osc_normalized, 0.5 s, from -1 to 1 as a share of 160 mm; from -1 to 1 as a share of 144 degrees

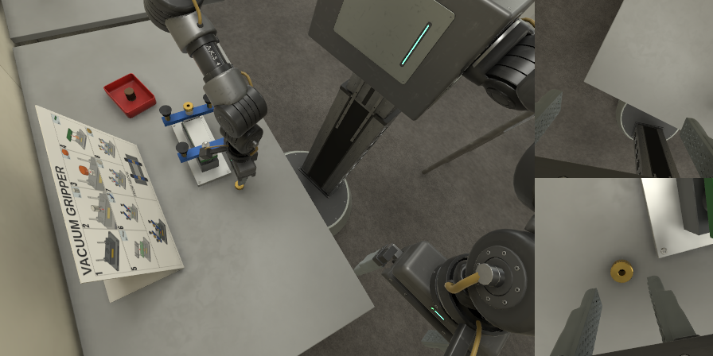R 451 -66 88, 0 0 -100, -32 -95 0, 44. L 532 343 434, 0 0 -100, 0 -100 0, 110. Base. Camera 714 206 840, -38 -25 -89, -73 67 12

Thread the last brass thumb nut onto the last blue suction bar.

[-0.018, 0.020, -0.186, 0.000, 0.000, 0.013, 0.21, 0.000, 0.000, 0.000, 0.000, 0.000, 0.000, -1.00, 0.000, 0.000, 0.000]
